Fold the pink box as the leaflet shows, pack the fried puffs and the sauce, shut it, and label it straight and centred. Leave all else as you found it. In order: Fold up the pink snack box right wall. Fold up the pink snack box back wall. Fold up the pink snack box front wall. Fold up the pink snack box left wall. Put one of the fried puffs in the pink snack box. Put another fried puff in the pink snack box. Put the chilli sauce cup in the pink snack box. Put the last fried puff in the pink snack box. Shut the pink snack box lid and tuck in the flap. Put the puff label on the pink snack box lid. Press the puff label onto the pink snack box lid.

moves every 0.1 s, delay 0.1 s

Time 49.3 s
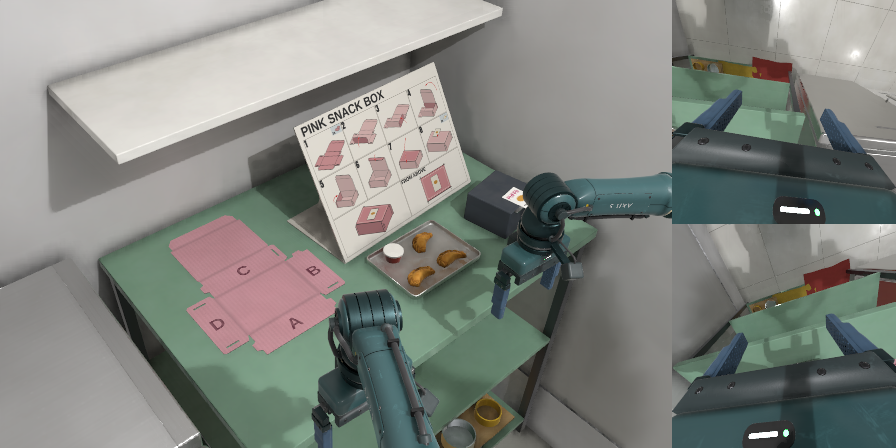C540 R579703441500600500417500444110e652658451 L507691369500600499418500443110e525633297

hold
R500498500 L500498500
R500494500e500494500 L500494500e500494500
R500488500e500487500 L500488500e500487500
R500482500e500482500 L500482500e500482500
R500478500e500480500 L500478500e500480500
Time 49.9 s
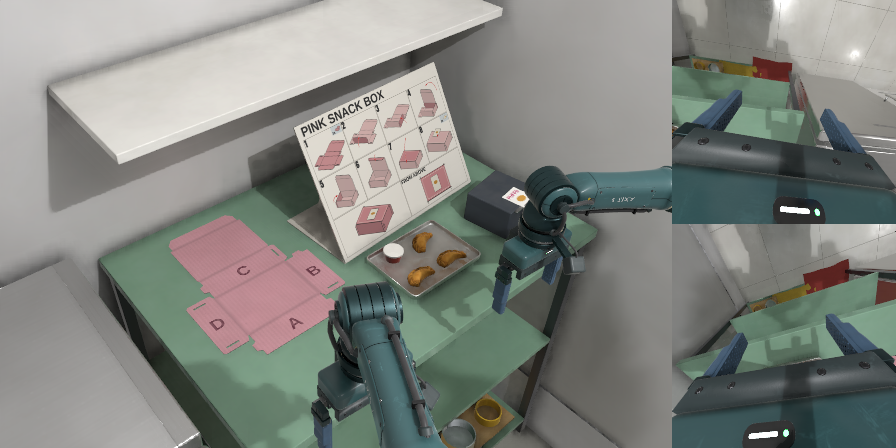C540 R579699441500600500417500444110e652655451 L507687369500600499418500443110e525630297

R500475500e500477499 L500474500e501478500
R500477500e500478500 L500477500e501479500
R500480500e500480500 L500480500e500480500
R500481500e500481500 L500481500e500480500
R500480500e500480500 L500480500e500479500
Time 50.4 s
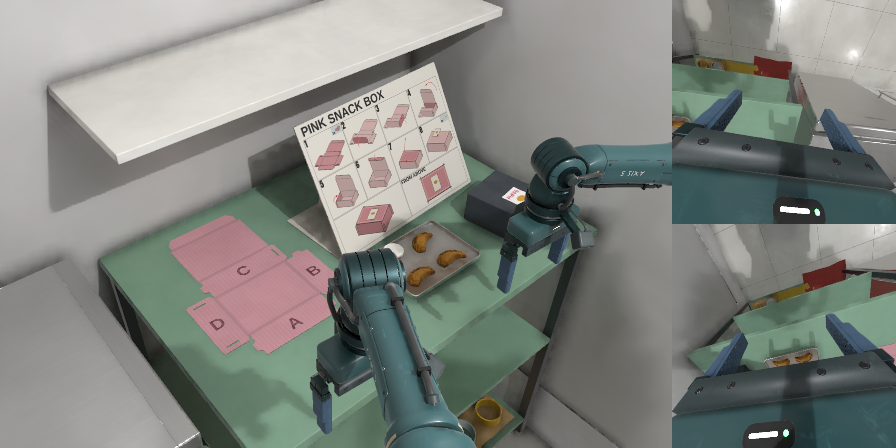C540 R579686441500600500417500444110e652644451 L507674369500600499418500443110e526619297

R500479500e500480500 L500479500e500479500
R500479500e500479500 L500479500e500479500
R500480500e500479500 L500480500e500479500
R500480500e500480500 L500481500e500480500
R500481500e500481500 L500481500e500481500
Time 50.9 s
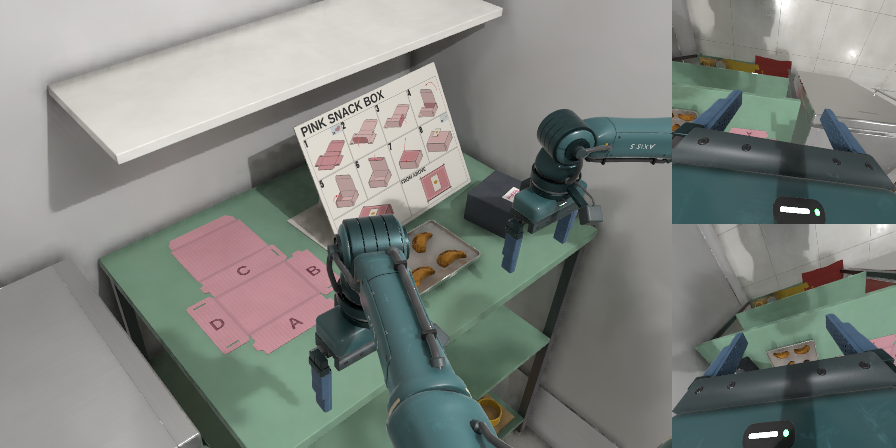C540 R579675441500600500417500444110e652632451 L507663369500600499418500443110e526607297

R500482500e500481500 L500481500e500481500
R500481500e500480500 L500480500e500481500
R500480500e500480500 L500480500e500480500
R500480500e500481500 L500481500e500480500
R500484500e500482501 L500484500e499482500
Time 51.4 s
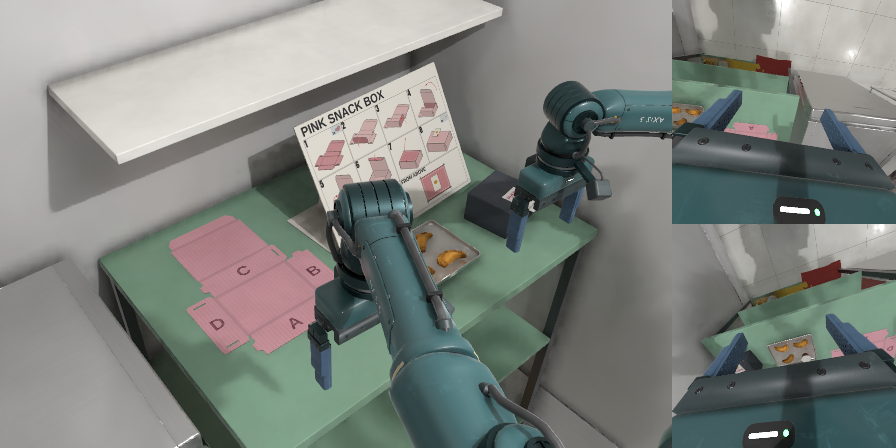C540 R579664441500600500417500444110e652621451 L507652369500600499418500443110e526597297

R500490500e500486501 L500490500e498485500
R500495500 L500496500
R500499500
hold
hold
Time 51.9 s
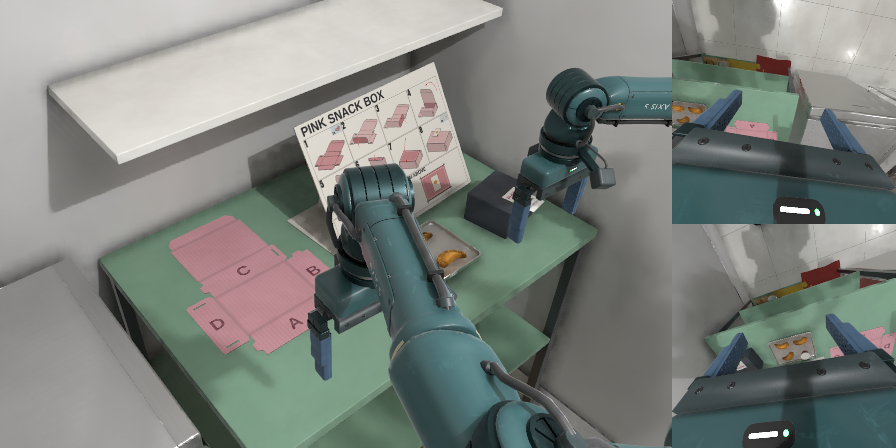C540 R579660441500600500417500444110e652616451 L507649369500600499418500443110e525590297

hold
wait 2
L499500501501499501500
L499501501502498502500
L498502501503497503500
L498503502504496503500e503499494
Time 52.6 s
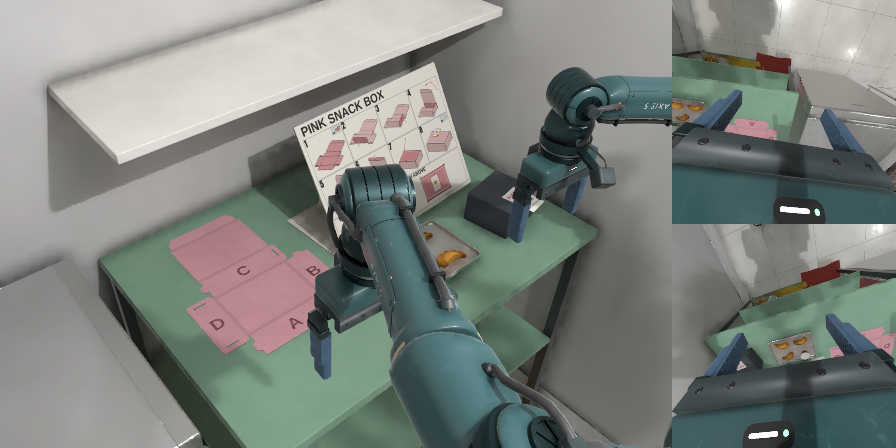C540 R579660441500600500417500444110e652616451 L507649369499600501419499442110e525591296

L498504504506495504500
L497504505507494505500e503500491
L497505505508494505500e504500490
L497505506510494505500e504502488
L497504508512494505500e504504486
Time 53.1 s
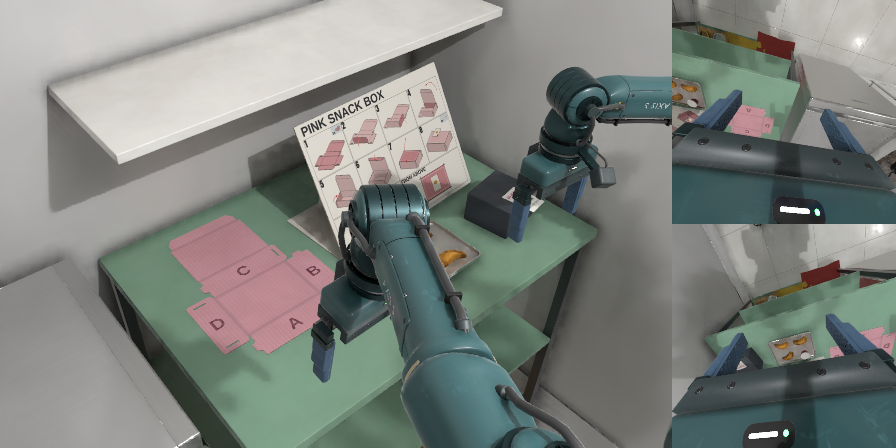C540 R579660441500600500417500444110e652616451 L506651371490599512425500434110e527591292

L496504510514494506500e503506485
L496504511515496507500e503508484
L496504512516498507500e503510483
L495503514517501508500e501514484
L494502516517504510500e499518485
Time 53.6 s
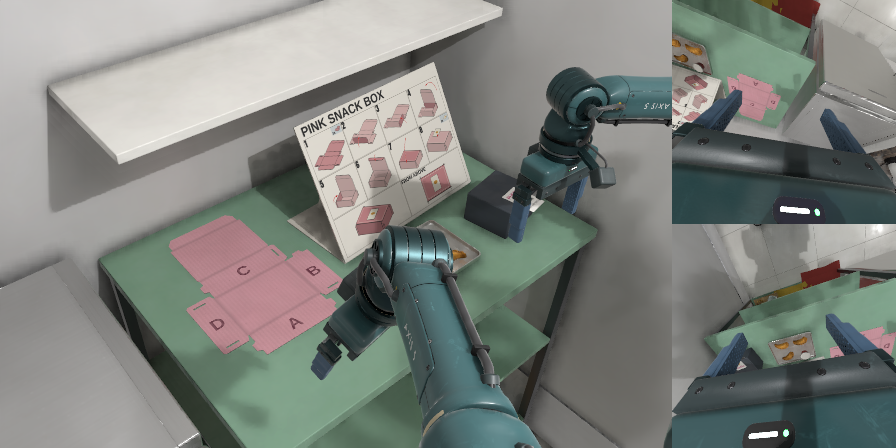C540 R579660441500600500417500444110e652616451 L504654377477590536430511429110e528594284

L492501516515508512500e498520487
L491500516513511514500e497521489
L491500516511512516500e495523491
L491500515510513518500
L492501515508515520500
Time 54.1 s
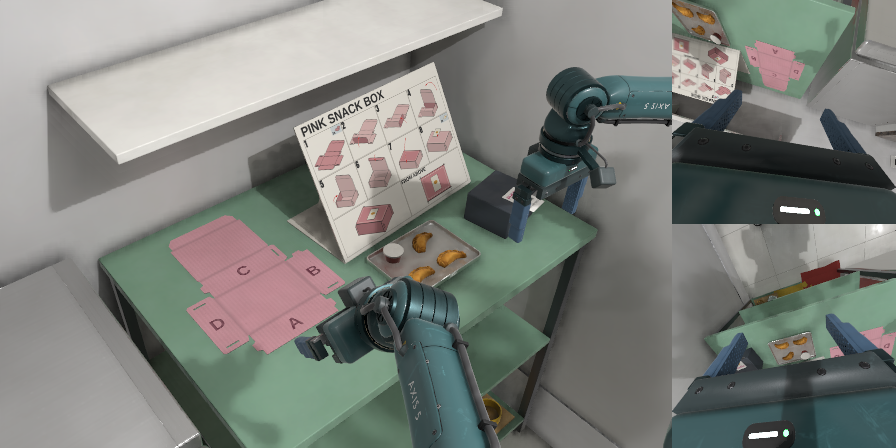C540 R579660441500600500417500444110e652616451 L500654386467570563417510445110e527606277

L494501516506516522500e494527497
L497502516506517524500e494531499
L501503516506517525500
L507503518505517527500
L512504519504517527500
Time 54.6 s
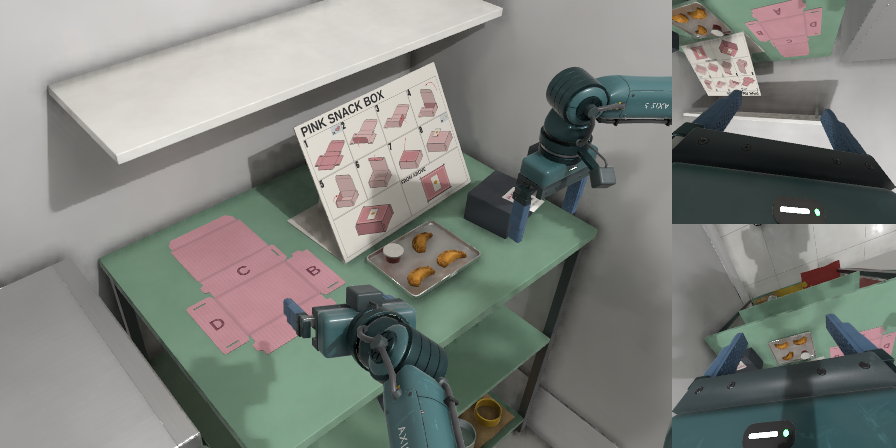C540 R579660441500600500417500444110e652616451 L498655395466545582406478474110e524620275

L516505519504519528500
L520507519504519530500
L526509519503519531500e497531508
L531510519503519532500e498530508
L534511518504519533500e499530510
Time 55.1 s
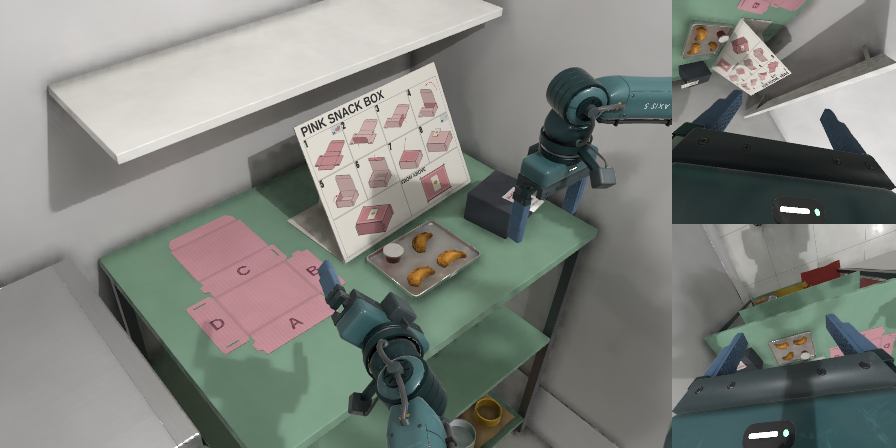C540 R579660441500600500417500444110e652616451 L508659405480523595427431501110e522637278

L538515516504519533500e501531511
L542516516504519534500e501529513
L544519515505519535500e502529514
L547520513505519534500
L550523511505519535500
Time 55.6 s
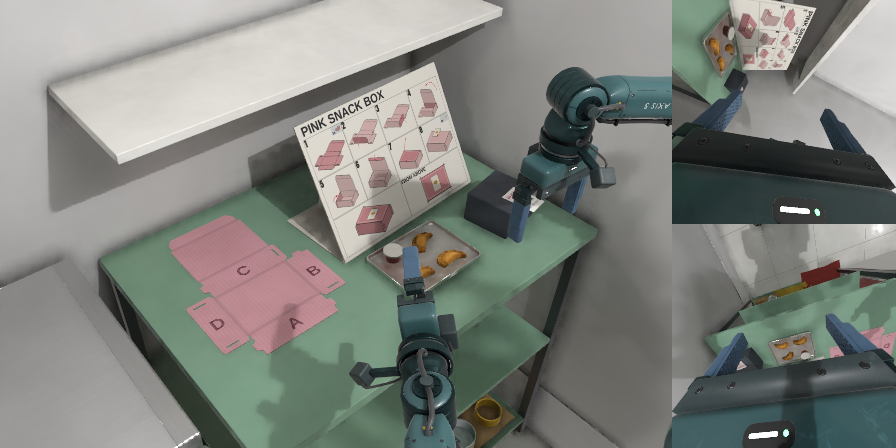C540 R579660441500600500417500444110e652616451 L530667414507509599486401510110e522654285

L550523510507519535500
L552524508508519534500e506527517
L552525506508518533500e507525517
L552526504508518534500e507522518
L551527503509519534500
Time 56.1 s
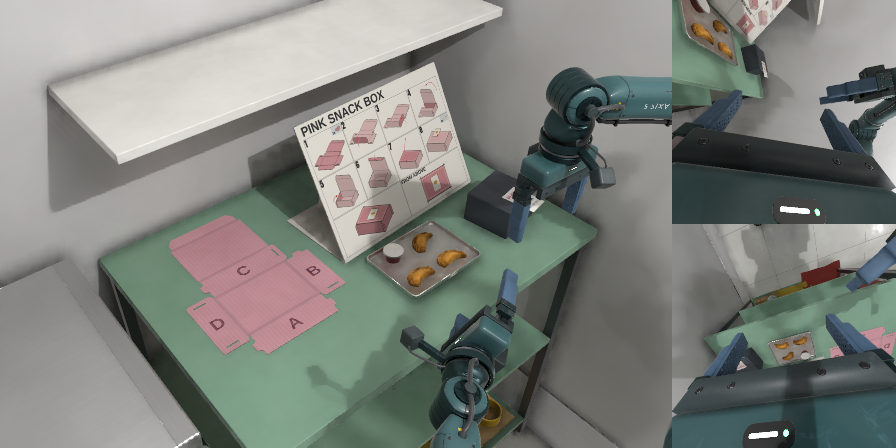C540 R579660441500600500417500444110e652616451 L559680419537509593550414489110e525668294

L547526502510518532500
L545526501510518531500e508518519
L544526500510517530500e509518519
L540525500511516529500e509516518
L537523500512516529500e508514518
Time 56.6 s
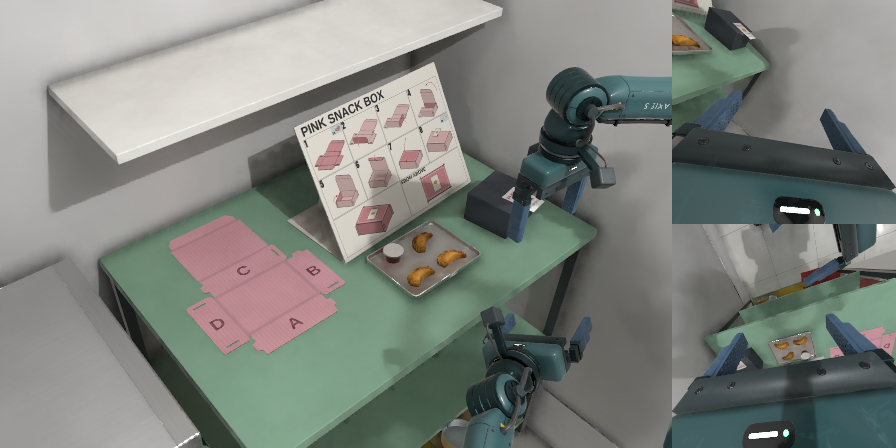C540 R579660441500600500417500444110e652616451 L586695419558521579579462452110e530679305

L534522500511515528500e509512518
L531521500511514526500e509511517
L528519500511514525500e509510517
L525517500511513524500e509510516
L522515501510512522500e508509515
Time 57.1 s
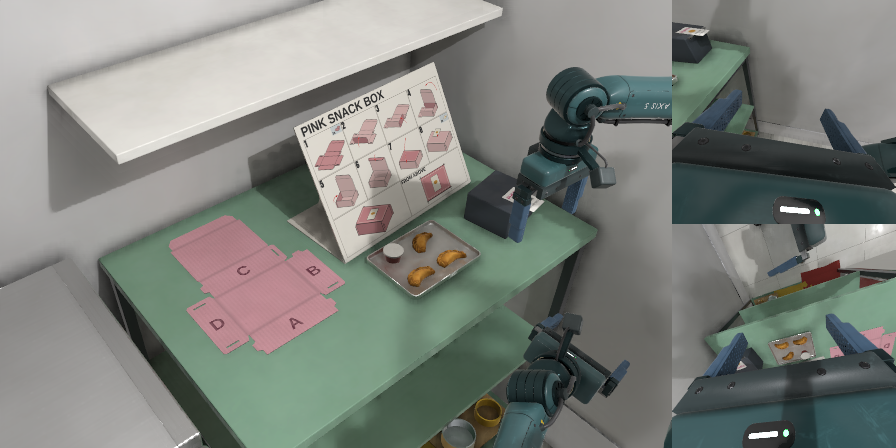C540 R579660441500600500417500444110e652616451 L604706419564536568567516428110e535686314

L519514502510511520500e508507514
L517512502510510519500e508506513
L514509502509509517500e507506512
L512508503508508515500e507505511
L511507503507507514500
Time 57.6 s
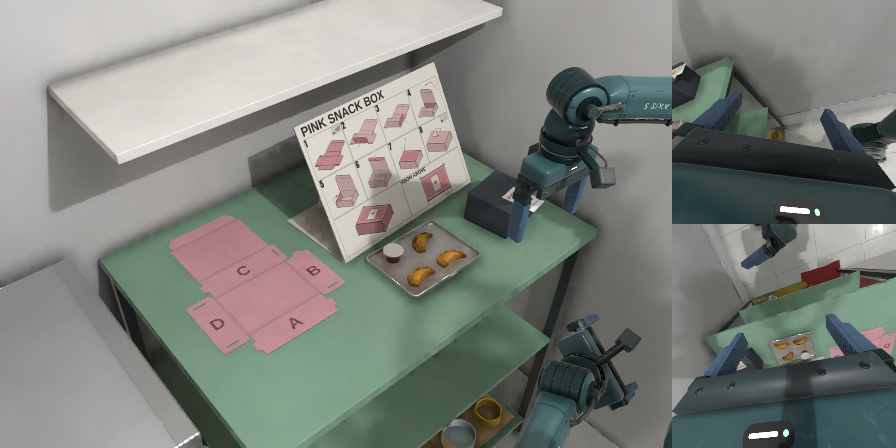C540 R579660441500600500417500444110e652616451 L614713420562547563538552424110e539690322

L510505503506506512500
L508504502505505510500
L506504502505504509500
L504502502504503507500
L503502501503502505500
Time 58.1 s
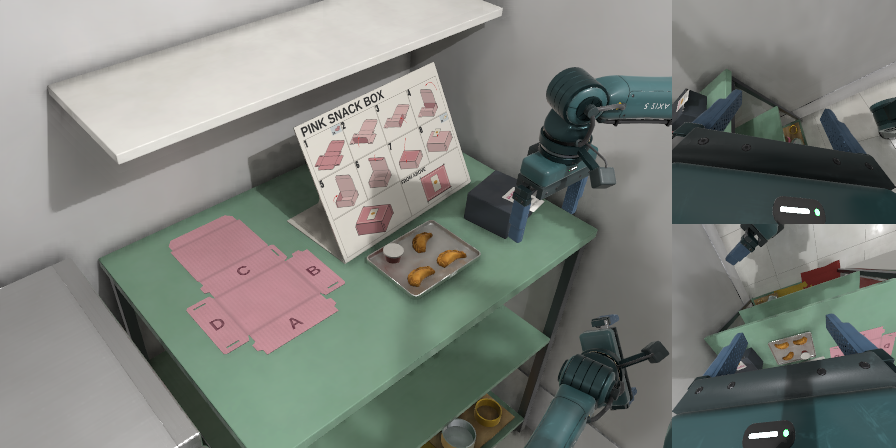C540 R579660441500600500417500444110e652616451 L619716421558552563517568428110e542691326

L502501501502501503500
hold
hold
hold
hold
R498501498498501501500
